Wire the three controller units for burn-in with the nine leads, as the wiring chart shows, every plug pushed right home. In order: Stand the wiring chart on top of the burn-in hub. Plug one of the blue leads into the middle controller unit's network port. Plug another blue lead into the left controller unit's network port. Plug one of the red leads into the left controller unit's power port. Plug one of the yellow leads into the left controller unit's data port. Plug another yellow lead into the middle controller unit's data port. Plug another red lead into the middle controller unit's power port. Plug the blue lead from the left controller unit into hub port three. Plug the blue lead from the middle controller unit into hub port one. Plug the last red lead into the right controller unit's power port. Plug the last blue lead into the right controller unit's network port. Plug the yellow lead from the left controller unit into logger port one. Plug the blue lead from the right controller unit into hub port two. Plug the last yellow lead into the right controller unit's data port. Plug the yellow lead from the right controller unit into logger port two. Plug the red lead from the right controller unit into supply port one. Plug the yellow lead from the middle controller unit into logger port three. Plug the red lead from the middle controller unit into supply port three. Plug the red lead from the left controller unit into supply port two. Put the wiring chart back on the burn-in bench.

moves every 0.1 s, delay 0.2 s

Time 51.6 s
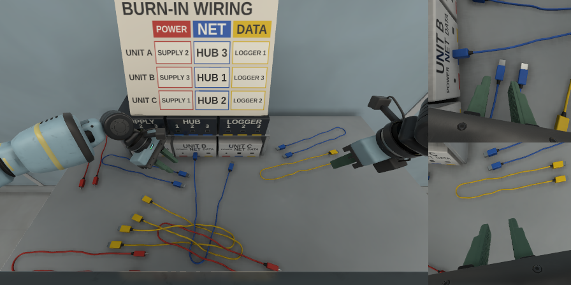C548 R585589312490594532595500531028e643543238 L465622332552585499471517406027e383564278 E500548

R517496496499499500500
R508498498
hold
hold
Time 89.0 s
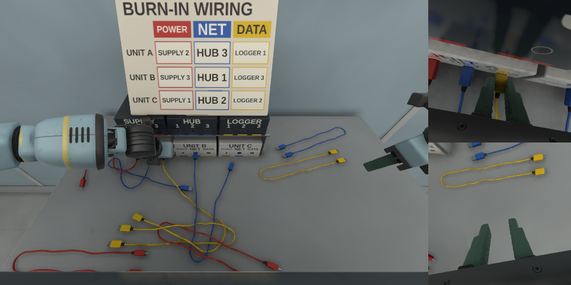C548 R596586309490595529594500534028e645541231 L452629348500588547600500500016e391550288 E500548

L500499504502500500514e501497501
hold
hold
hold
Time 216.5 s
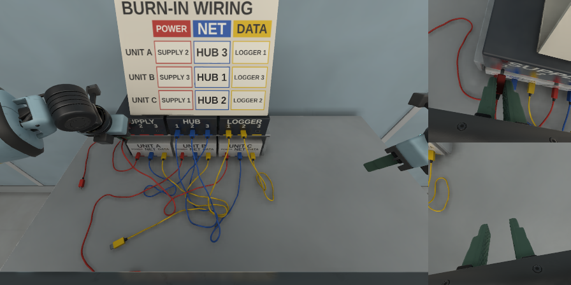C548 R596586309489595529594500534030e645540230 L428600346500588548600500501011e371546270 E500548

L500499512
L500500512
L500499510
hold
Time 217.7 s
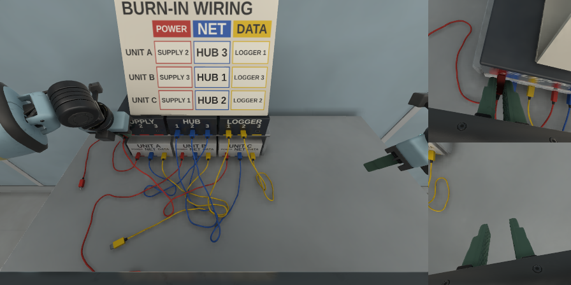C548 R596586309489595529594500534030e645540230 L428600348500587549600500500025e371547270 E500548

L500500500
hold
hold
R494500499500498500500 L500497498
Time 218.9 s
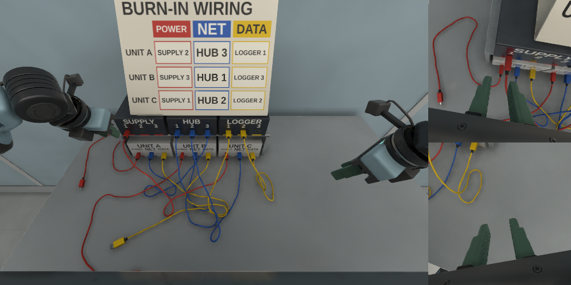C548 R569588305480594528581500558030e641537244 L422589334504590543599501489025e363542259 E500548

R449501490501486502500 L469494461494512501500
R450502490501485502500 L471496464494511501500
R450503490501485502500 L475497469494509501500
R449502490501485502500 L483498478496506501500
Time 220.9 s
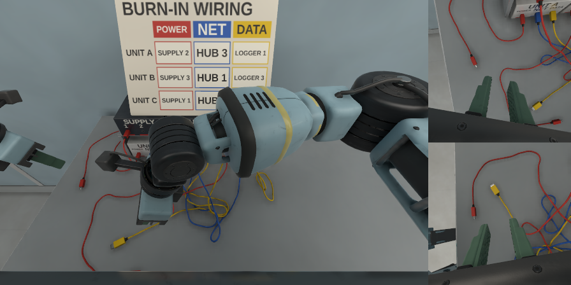C548 R457596284455589491480500598030e557542302 L403586310511595529594500466025e354540232 E500548

R472539495500486502500e472526494
R477539496500488502500e477527492
R482535497500490502500e481525491
R489530498500492501500e487521493
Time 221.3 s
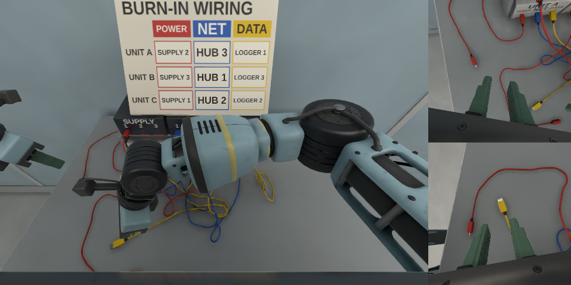C548 R443614281456587480458500591030e544554299 L403586310511595529594500466025e354540232 E500548

R494524499500495501500e492516495
R497516499500497501500
R499509500
hold
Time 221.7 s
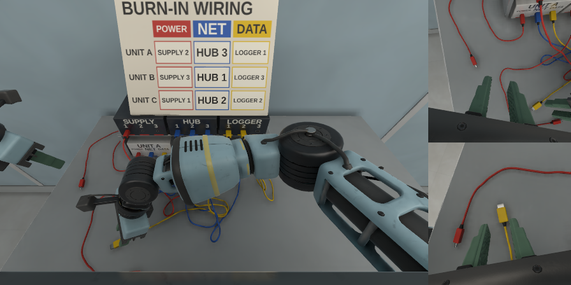C548 R441623280456587476452500587030e540561296 L403586310511595529594500466025e354540231 E500548

R500501500
hold
hold
R498503500
R496507500
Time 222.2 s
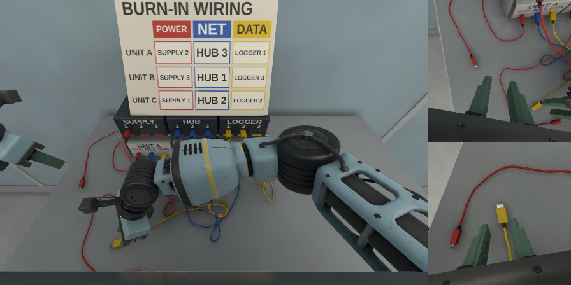C548 R441624280456587476452500588030e540562296 L403586310511595529594500466025e354540231 E500548

R494511499
R493514499
R493514498
R493512498
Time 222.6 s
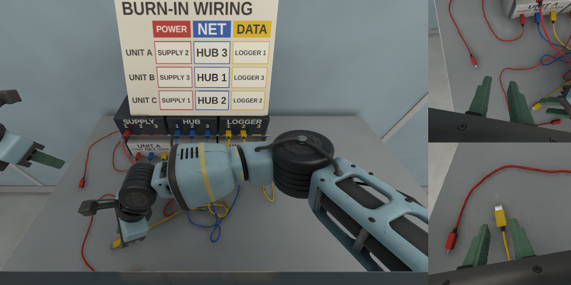C548 R438628280456587476452500588030e537565294 L403586310511595529594500466025e354540231 E500548

R495509498
R498506499
hold
R499502500500501500470
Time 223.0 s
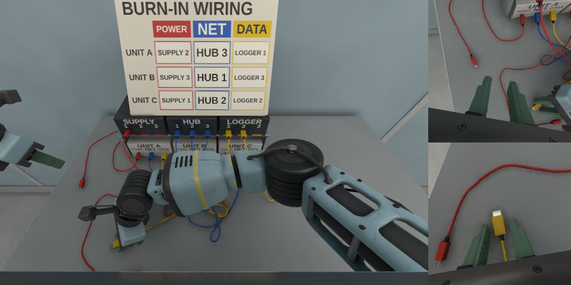C548 R436632279456587476452500588030e535567293 L403586310511595529594500466025e354540231 E500548

hold
hold
hold
hold
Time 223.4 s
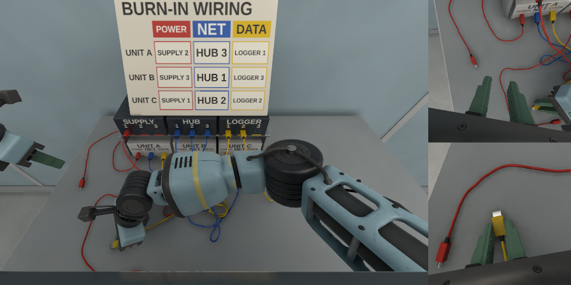C548 R436632279456587476452500588016e534567293 L403586310511595529594500466025e354540232 E500548

hold
R500498500
R500494500
R500486500
R502480500500501500500
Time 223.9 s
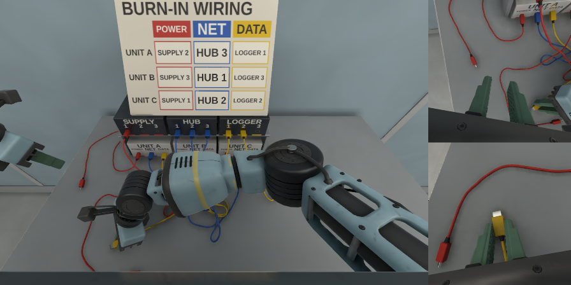C548 R436631279456587477453500588016e535567293 L403586310511595529594500466025e354540231 E500548

R507476501500503500500e509482508
R513474501500506500500
R521474501500508500500
R529474502499511500500
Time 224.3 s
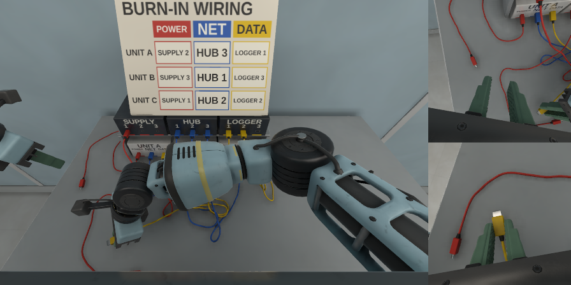C548 R439621280455587479457499590016e539560296 L403586310511595529594500466025e354540231 E500548

R534474503499513500500
R536474503500513500500e537478509
R537475503500514500500e537478506
R538475503499514500500e538481503
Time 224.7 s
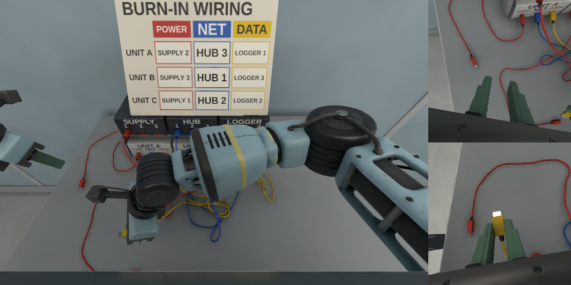C548 R453609281451587488475499597016e554551301 L403586310511595529594500466025e354540231 E500548

R539478506499514500500
R540482508500515500500
R542487511500515499500
R542490513499514499500
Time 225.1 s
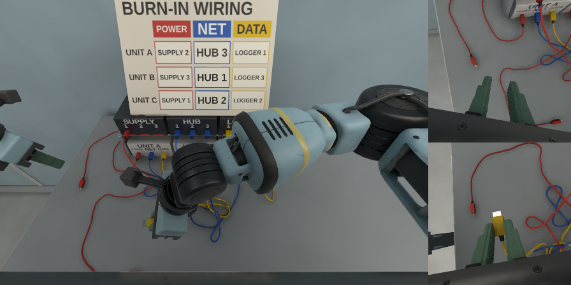C548 R471599283450586499497499600016e572544301 L403586310511595529594500466025e354540231 E500548

R543492515499514500500e544492488
R544493515500515500500
R544493515500515500500
R543493515500514500500
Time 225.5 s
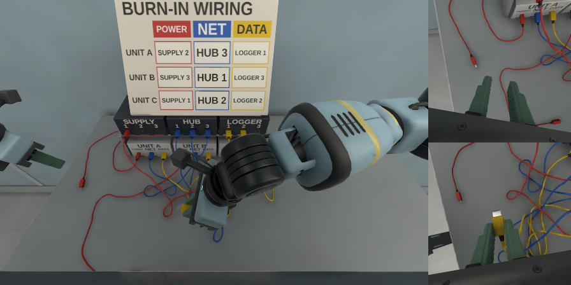C548 R490595289451586510520500598016e592541296 L403586310511595529594500466025e354540231 E500548

R543492515500514500500
R543492515500515499500
R538488515500515499500e533489477
R532482515500515500500
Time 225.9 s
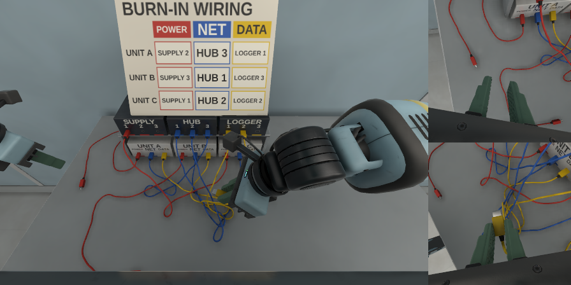C548 R510592296454586521541500591016e611540286 L403586310511595529594500466025e354540231 E500548

R523474514500514500500
R515466514500514499500
R509461515500515499500
R506459515500515500500e495474499
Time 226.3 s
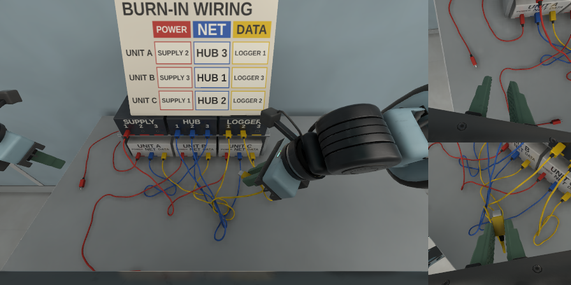C548 R521578303461587532563500578016e619533279 L403586310511595529594500466025e354540232 E500548

R506459516500514500500e495475499
R507462518500514500500e493477499
R509470523500515500500
R511480529501515500500
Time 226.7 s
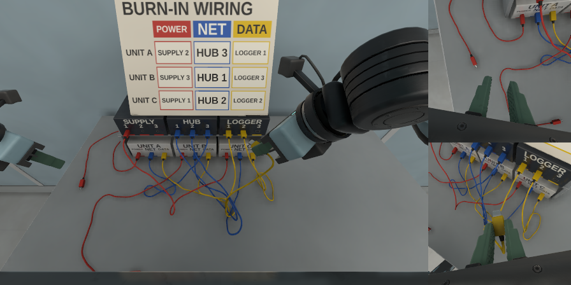C548 R524561310469586539578500562016e617523279 L403586310511595529594500466025e354541232 E500548

R513497532501514499500
R512509531501514500500
R510523526500515500500
R507533519500514500500e495512508
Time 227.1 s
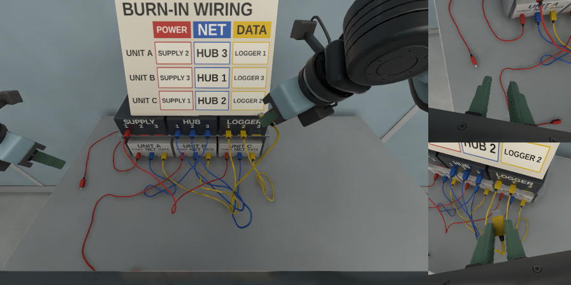C548 R529560322477586545589500546016e615521280 L403587310511595529594500466025e354540232 E500548

R505539515501514500500e493513509
R505542512501514500500e494516509
R505542511500514500500
R505543512500514501500
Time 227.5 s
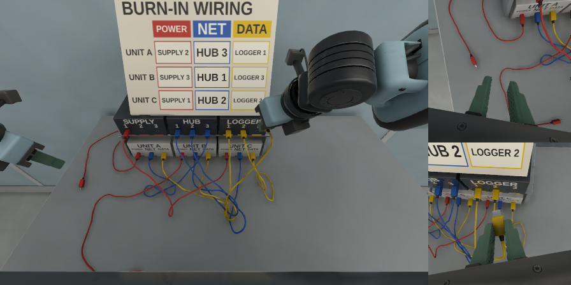C548 R532576330488586549597500525016e612527284 L403586310511595529594500466025e354540231 E500548

R503540513500512501500
R503533514501510500500
R502524514501508500500e490510507
R501517513500506500500
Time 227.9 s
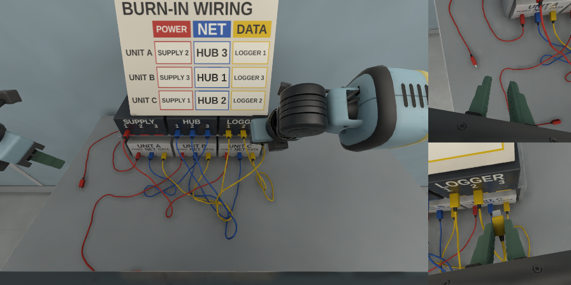C548 R534594335497587550600500506016e608537288 L403586310511595529594500466025e354540231 E500548

R500509511
R500504507500501500500
R500501503
hold
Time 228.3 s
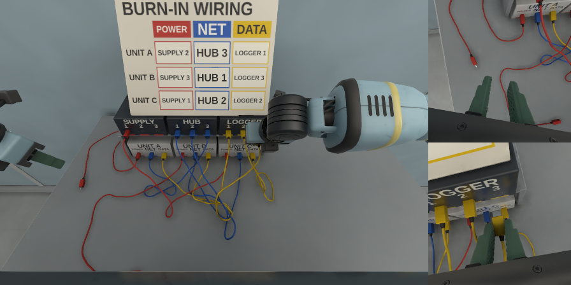C548 R534599340500587550600500500016e606539290 L403586310511595529594500466025e354540231 E500548

hold
R501500502499500500500
R502500504
R503501507498501500500
R504501509497501500500
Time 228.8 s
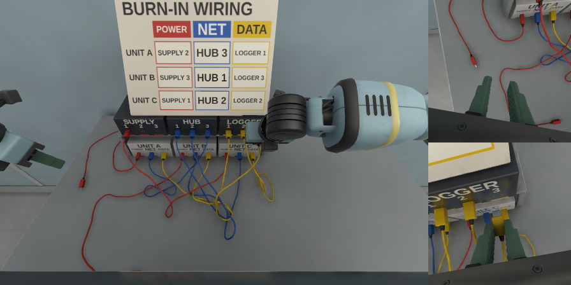C548 R534599341500587549600500500016e605539290 L403586310511595529594500466025e354540232 E500548

R503500509497500500500
R502500509498500500500
R501500509
R500500509
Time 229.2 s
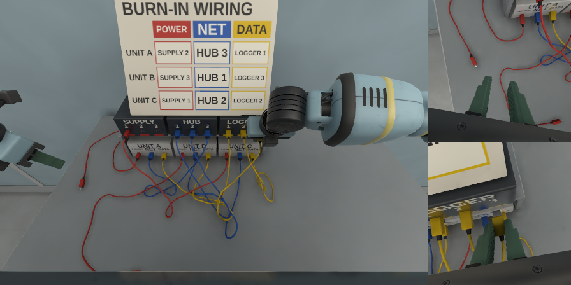C548 R536599345500589546600500499016e605539290 L403586310511595529594500466025e354540231 E500548

R500500507
R500501506
hold
hold
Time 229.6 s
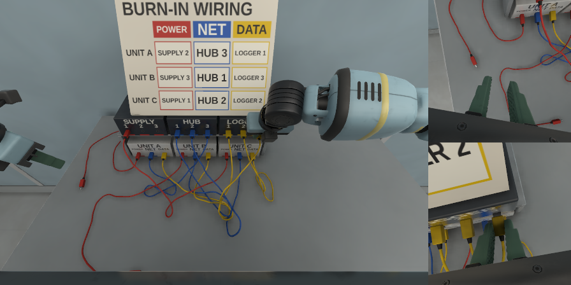C548 R536599347500589545600500499016e604539291 L403586310511595529594500466025e354540232 E500548

R501501506
R501501507
R500501510
R500501512
R500501510
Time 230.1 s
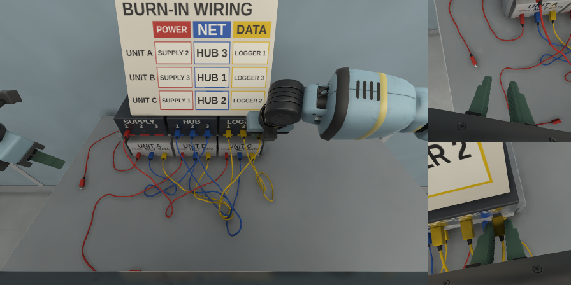C548 R536599349500589545600500499016e603539291 L403586310511595529594500466025e354540232 E500548

R501500511
hold
R500500511
hold
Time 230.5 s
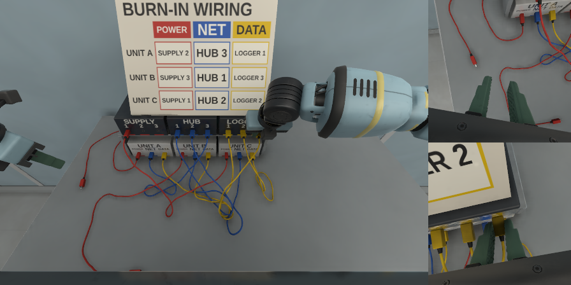C548 R536600349500590544600500499016e603539292 L403586310511595529594500466025e354540232 E500548

hold
R500500507
R501500504
R500500503
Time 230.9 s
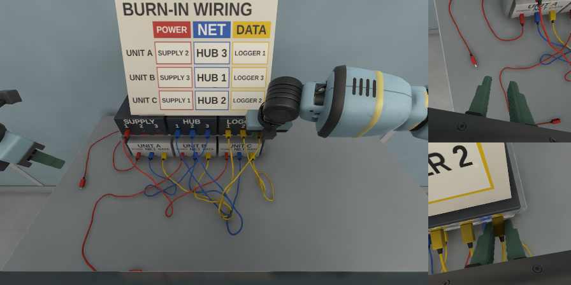C548 R536600349501590544600500499016e603540292 L403586310511595529594500466025e354540232 E500548

R500500503501500500514
R500500504501500500500
R500500502
hold
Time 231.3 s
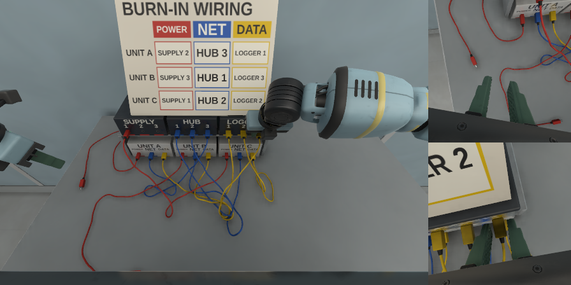C548 R536600349500589545600500499030e603540291 L403586310511595529594500466025e354540231 E500548

hold
hold
hold
R500497498e502495499 L502500498501503499500
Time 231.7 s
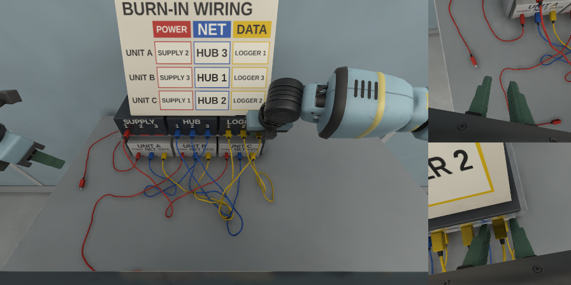C548 R536599349500589545600500499030e603540291 L403586310511595529594500466025e354540232 E500548

R500493495e502492499 L504501496502507498500
R501487490500499500500 L507501491504512497500
R503483486499499500500 L510502487505517495500
R510481483499498500500 L513502484505521493500
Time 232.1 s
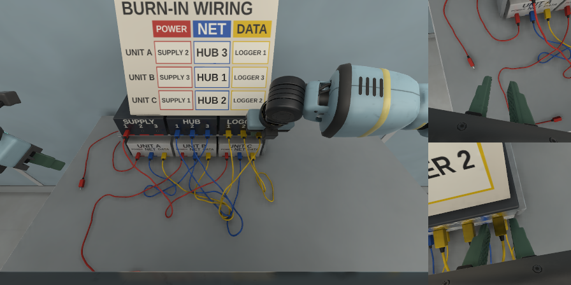C548 R536596347500589546600500500030e605537290 L405586308516594530590498456025e353540228 E500548

R517484480498496500500 L515503481505523492500
R527489479497495500500 L517503478505524491500
R535493478497495499500 L519504476505525490500
R539496478497494499500e534498468 L521504473504525490500
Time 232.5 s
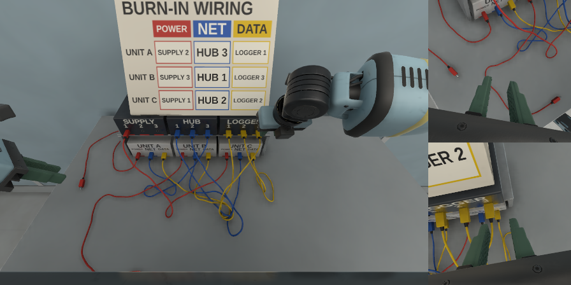C548 R543589338497590543600500505030e614534283 L412587299538588528569494428025e353540217 E500548

R542498477497493499500e534499463 L524504470503525491500
R543499477496493499500e534502459 L526505467501524491500e500504492
R543499477496493499500e530504458 L527508465500522491500
R542499478497493499500e527505456 L527512466500518492500
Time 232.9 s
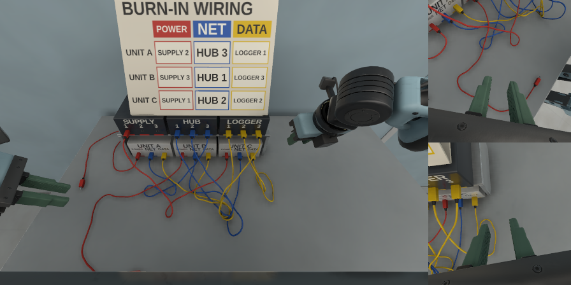C548 R562588328494592539599499515030e630534267 L422590287558580514537489408025e353541212 E500548

R542499478497494499500 L525518468499515494500
R542499477496494499500 L521525472499512495500
R542499478496493499500 L518531476500509496500
R537498480497494499500 L517534479500506498500
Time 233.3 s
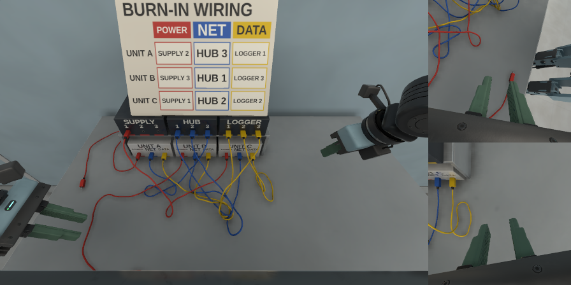C548 R580588318492594534597499526030e640537247 L433598273568573499513486402025e353542212 E500548

R531499483498495499500 L516536481499504499500
R522500488498497500500 L513535484499502499500
R514500493498498500500 L511532488500501499500
L508527492
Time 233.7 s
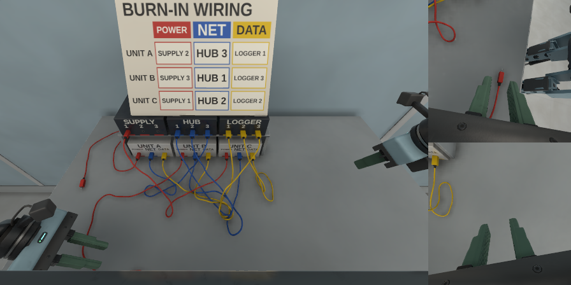C548 R595587310489595530594500533030e644539232 L441615264570571493505486401025e353543218 E500548

R502500500 L506522496
L504515499
R500500500 L502509500
hold
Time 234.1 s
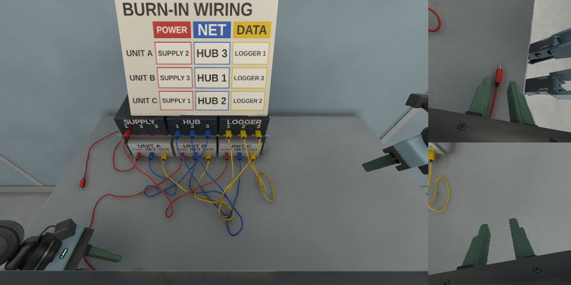C548 R596587310489595529594500534030e645540231 L443623262570571493505486401025e353546224 E500548

hold
hold
hold
L502503500
L505507499
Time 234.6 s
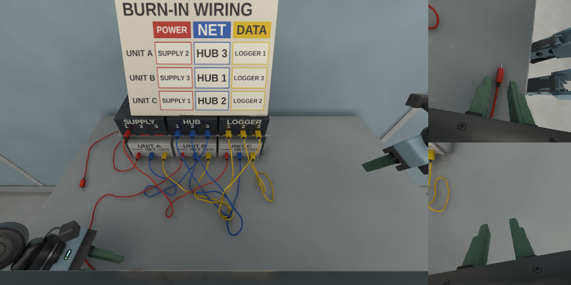C548 R596587310489595529594500534030e645540231 L443624262570571493505486401025e353546224 E500548

L508511498
L511513498
L511513498
L510511498
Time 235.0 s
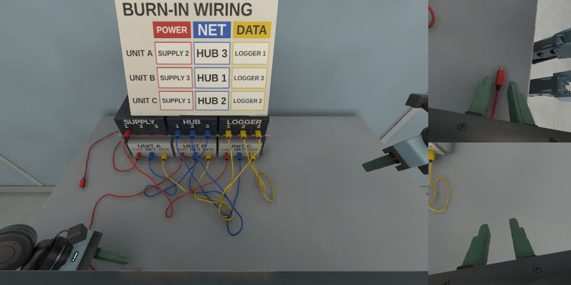C548 R596587310490595529594500534030e645540231 L447629261570571493505486401025e354549229 E500548

L507508499
L504505500
hold
L502503500500500500476
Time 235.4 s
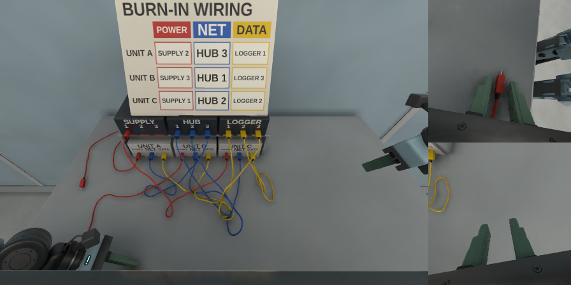C548 R596587310490595529594500534030e645540231 L450632261570571494505486401024e355551233 E500548

hold
hold
hold
hold
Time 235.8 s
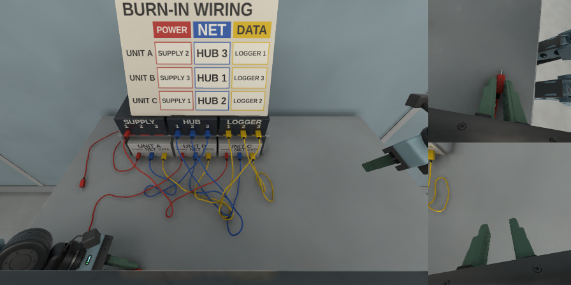C548 R596587310490595529594500534030e645540231 L450632261570571494505487401011e355552233 E500548

hold
L501498498
L501494498
L500487500
L500480501
L500474504
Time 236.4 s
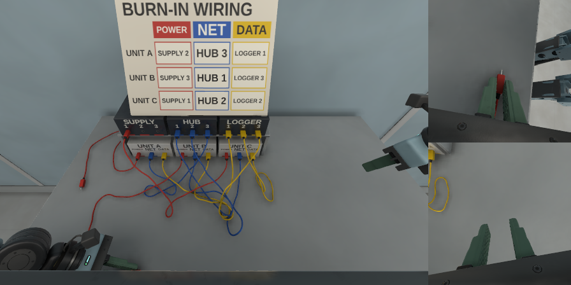C548 R596587310489595529594500534030e645540231 L450629261570571494505486401011e354551232 E500548

L501469509500499500500
L501466515
L501465521500499500500
L502464524500497500500
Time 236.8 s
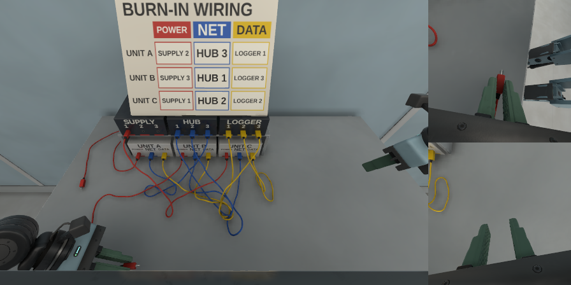C548 R596587310489595529594500534030e645540231 L450616265570571494506486401011e353547228 E500548

L502463526500495500500
L502464527501493500500
L502467530501491500500
L502475533501489500500
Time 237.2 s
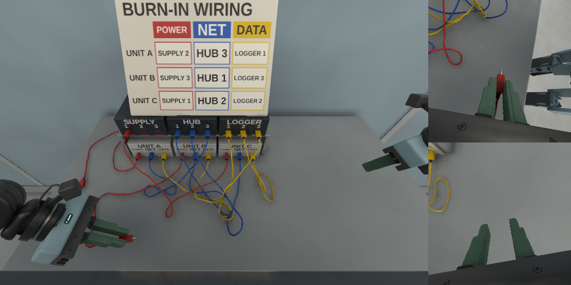C548 R596587310490595529594500534030e645540231 L451600276570572500513487402011e354544230 E500548

L502483537502487500500
L502491542502484500500e503496519
L503497545502481500500
L503499546502478501500
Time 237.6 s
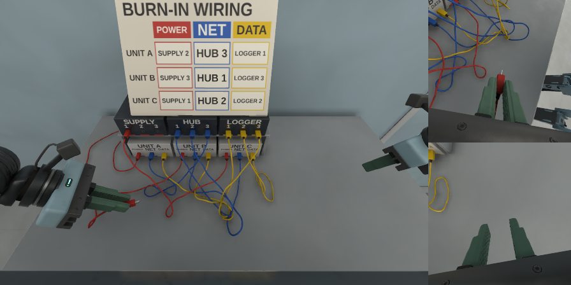C548 R596587309490595529594500534030e645540231 L452592292568572515533488406011e355543237 E500548

L502500544502475501500
L502500542503474501500
L502500540503473502500
L502500538502472502500
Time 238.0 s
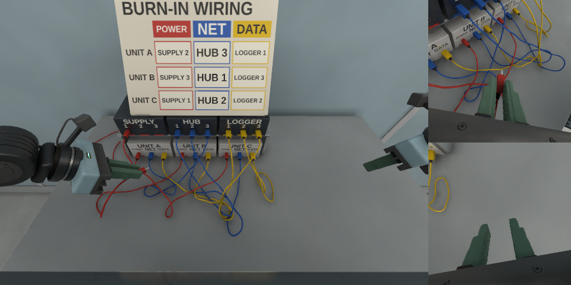C548 R596586309490595529594500534030e645540231 L453591312557572540564492424011e358542248 E500548

L502500536502471502500
L501503532502471502500e522504537
L501507527502471502500e525505538
L501510523502473502500
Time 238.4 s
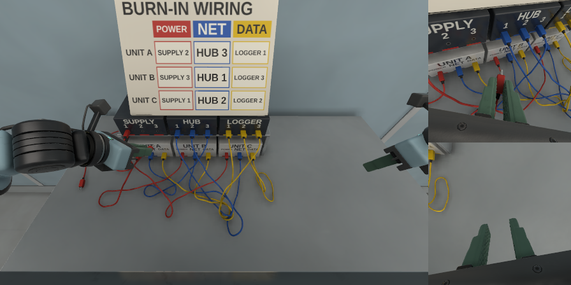C548 R596587309490595529594500534030e645540231 L454592328533572561590496457011e366544263 E500548

L501514520501476502500
R500499500 L500513518501481502500
L500512515500486502500
L500508511500492501500
